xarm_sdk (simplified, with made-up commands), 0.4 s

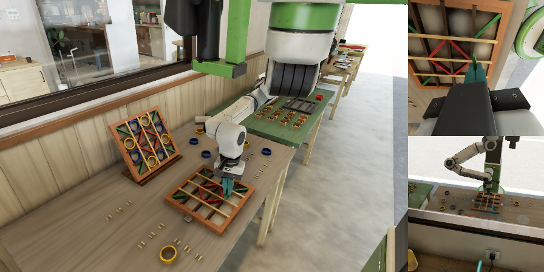R 454 33 71, -4 4 -100, -96 -28 3, 6. Base. Camera 175 571 650, 51 -70 -51, -80 -60 2
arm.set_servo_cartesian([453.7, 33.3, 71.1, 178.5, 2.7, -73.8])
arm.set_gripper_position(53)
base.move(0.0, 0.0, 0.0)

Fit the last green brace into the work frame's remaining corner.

arm.set_servo_cartesian([441.4, 92.3, 67.4, 179.4, 3.9, -55.9])
arm.set_gripper_position(0)
